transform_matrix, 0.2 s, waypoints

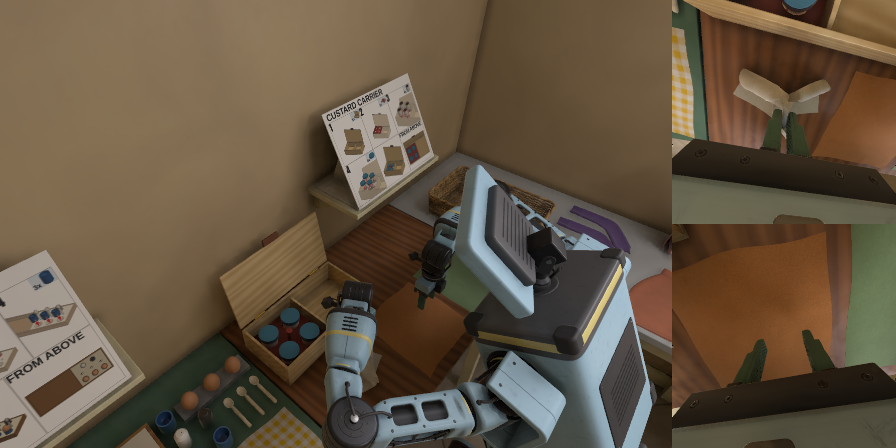R 408 -41 67, 1 0 -100, 0 -100 0, 51. L 446 279 136, 1 0 -100, 1 -100 0, 9. Base. Camera 38 812 1141, 51 -57 -65, -74 -67 0
right matrix: 1.000 0.004 0.006 0.408 0.004 -1.000 0.000 -0.041 0.006 0.000 -1.000 0.067; gripper: 0.051
left matrix: 1.000 0.005 0.008 0.446 0.005 -1.000 -0.004 0.279 0.008 0.004 -1.000 0.136; gripper: 0.009
base: 0.000 0.000 0.000

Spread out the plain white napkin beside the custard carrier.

right matrix: 1.000 0.004 0.004 0.407 0.004 -1.000 0.000 -0.041 0.004 0.000 -1.000 0.065
left matrix: 1.000 0.005 0.008 0.448 0.005 -1.000 -0.003 0.278 0.008 0.003 -1.000 0.159; gripper: 0.000
